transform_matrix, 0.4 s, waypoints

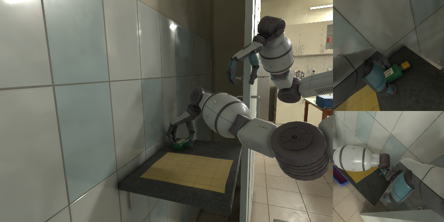R 672 -97 315, 0 0 -100, 94 34 0, 48, tips 21 24 153, 34 92 155, 9 92 154. L 938 -14 26, 0 0 -100, -100 9 0, 67, tips 21 -14 153, 33 -101 155, 9 -101 155. Base. Camera 569 885 356, 44 -88 -17, -90 -44 -4
right matrix: -0.340 0.940 -0.003 0.672 0.940 0.340 -0.003 -0.097 -0.002 -0.004 -1.000 0.315; gripper: 0.048; thumb: 0.021 0.024 0.153; index: 0.034 0.092 0.155; middle: 0.009 0.092 0.154
left matrix: -0.089 -0.996 -0.002 0.938 -0.996 0.089 0.004 -0.014 -0.004 0.003 -1.000 0.026; gripper: 0.067; thumb: 0.021 -0.014 0.153; index: 0.033 -0.101 0.155; middle: 0.009 -0.101 0.155
base: 0.000 0.000 0.000

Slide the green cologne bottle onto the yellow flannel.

right matrix: -0.340 0.940 -0.003 0.672 0.940 0.340 -0.003 -0.097 -0.001 -0.004 -1.000 0.315; index: 0.034 0.092 0.154; middle: 0.009 0.092 0.155
left matrix: -0.089 -0.996 -0.001 0.940 -0.996 0.089 0.004 -0.013 -0.004 0.001 -1.000 0.025; thumb: 0.021 -0.015 0.153
base: 0.000 0.000 -0.001
